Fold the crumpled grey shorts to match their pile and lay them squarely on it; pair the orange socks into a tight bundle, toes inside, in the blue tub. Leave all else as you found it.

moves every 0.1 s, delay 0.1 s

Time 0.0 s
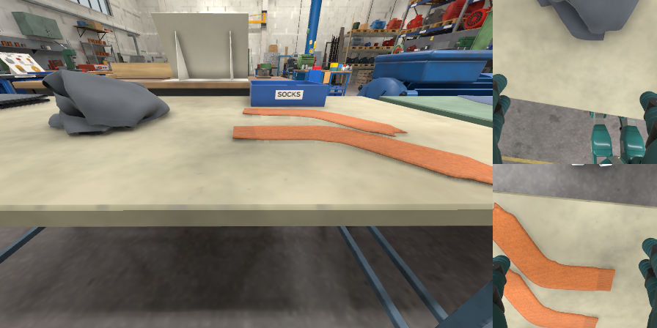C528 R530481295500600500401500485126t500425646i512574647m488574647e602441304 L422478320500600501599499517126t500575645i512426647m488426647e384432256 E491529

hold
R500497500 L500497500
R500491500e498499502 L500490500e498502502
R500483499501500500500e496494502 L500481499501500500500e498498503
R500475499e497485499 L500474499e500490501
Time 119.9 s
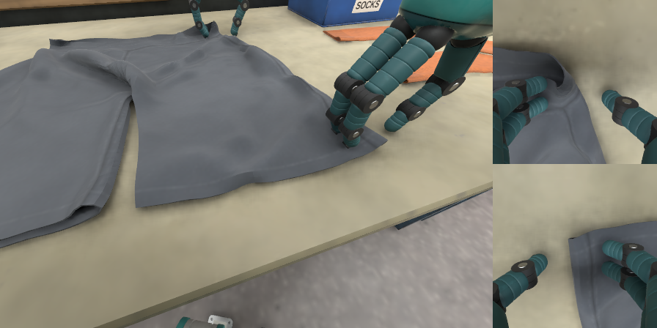C551 R541535289493600497405492470054t500464645i512535647m488535646e617475268 L488533379492600502596508526054t500536645i512465647m488465647e453464316 E512552

R499504500t500502500i500498499m500499500 L497505500499500502500t500498500i500502500m500502499
R498504500499500502500t500509499i500492499m500493500 Lt500491499i500507499m500507499
R497504500t500519496i500485497m500486498 L497506500t500481496i500515497m500515497
R497504499t500523494i500483496m500483496 L496506500499500503500t500477494i500517496m500517496
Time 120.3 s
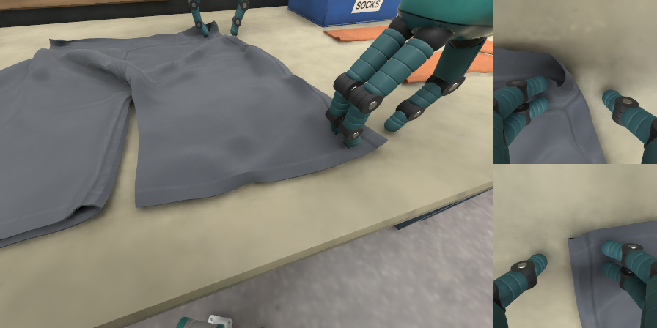C551 R541535289493600497405492470052t500464645i512533646m488534646e617475269 L488533379492600502596508526052t500536645i512467646m488467646e453464316 E512552

R497504499499500502500t500528491i500479494m500478494 L495505499t500472490i500521494m500521494
R498502500t500518495i500484496m500484496 L497503499t500483494i500515496m500516496
R498500500t500488506i500509504m500507504 L498501499t500494500i500507500m500508500
R498500499500500501500t500481509i500512505m500511505 L499500499500500501500t500503504i500501502m500501502
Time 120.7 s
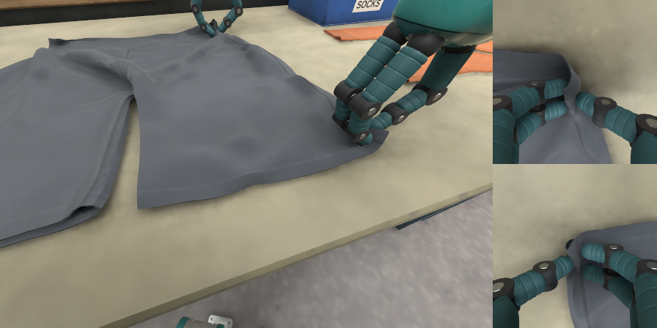C552 R540536289491600496405490470002t500493637i512512642m488512642e617476268 L487534378489599501596510526003t500507637i512488641m488487641e453465315 E512552

Rt500480508i500513505 L498501500t500507505i500496503m500497503
R500503500t500491504i500504503m500503502 L498502500500499501500t500510505i500494503m500494503
R500504500499500501500t500492503i500499500 L498502500t500511505i500492503m500491503
R499505500t500498502i500495499m500496500 L499503499499500501500t500508504i500494503m500494503
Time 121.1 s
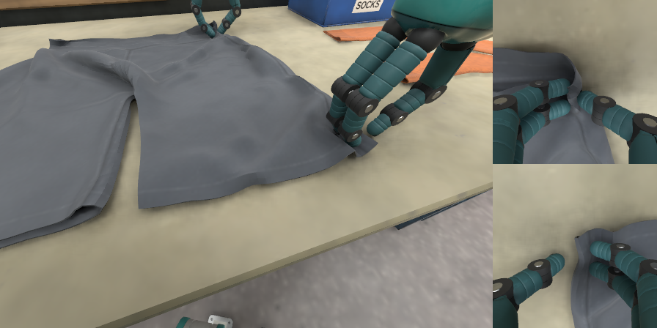C551 R539535289490599497405489470024t500481644i512524647m488522647e616476268 L486534378488599501596511526007t500512641i512487644m488488644e453465315 E512552

Rt500501500m500497499 L499504500t500502502i500500501m500499501
R499506499t500508497i500492497m500492497 L499505500t500496500i500506499m500507499
R498506499499500501500t500518493i500486495m500486495 L498505499500500501500t500486494i500514495m500514495
R497505499499500502500t500520492i500484494m500485494 L497505499t500477488i500521491m500521491
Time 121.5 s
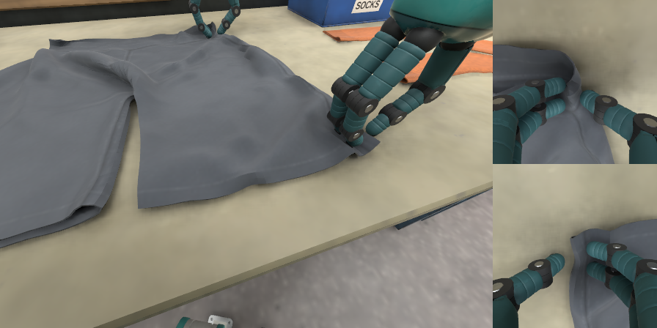C551 R539535289490599496405489470019t500482644i512518646m488518646e616476269 L485534378488599501596512526012t500513643i512484646m488484645e453465315 E512552

R498503500t500519491i500484494m500484494 L497504499499500501500t500479489i500519492m500519492
R499502500t500517491i500485494m500484494
R498502500 L498504500t500482490
R498502500500500501500t500516491i500486494 L497504499500500501500i500516493m500517493
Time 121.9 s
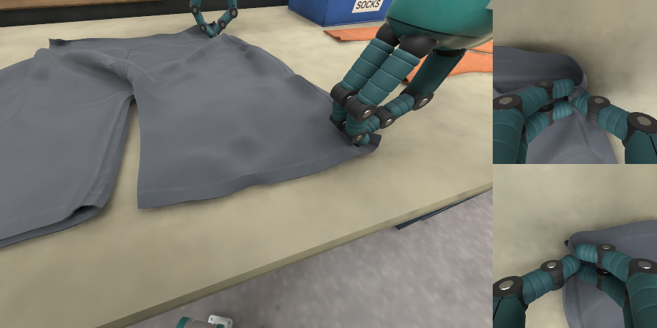C551 R538536288488599496405487470000t500496639i512508642m488508642e616477268 L485534378486599500596513526000t500506640i512492643m488492643e453465315 E512552

R498502499t500517491i500485494m500485494
R499503499 L497504500t500481490
R499503500499500500500t500518490m500485493 L498505500t500481489
Ri500484493m500484492 Li500516492m500517492
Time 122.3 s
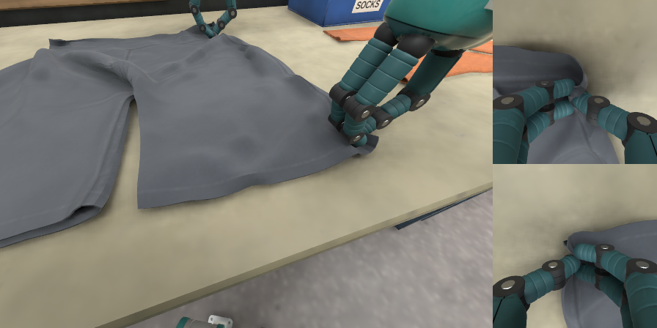C551 R537536288487599496406486470000t500496640i512507643m488507643e616477268 L484534378485599500595514526000t500506641i512493643m488493644e453464315 E512552

Lt500480488i500517492
Rt500519489
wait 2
R500494500i500483492m500483492 L498499500501500500500
R500485500 L498492499502500499500
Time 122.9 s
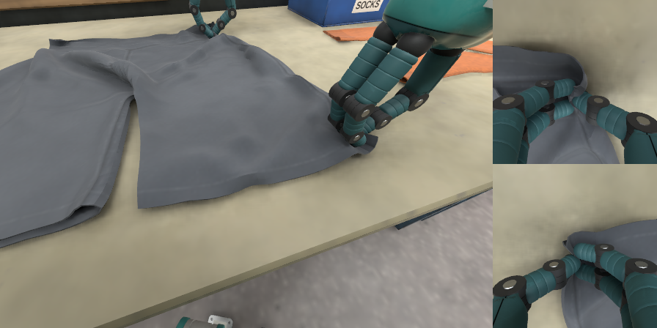C551 R537536288487599495406486470000t500497641i512507644m488507644e616477268 L484534378485599501595514526000t500506641i512493644m488492644e453464316 E512552

R500478501 L498487500503500499500
R500477499t500519488 L499484500504500499500m500518492
R498474498500499501500i500482491 L498482498504500498500
R495471498 L496481497505500498500
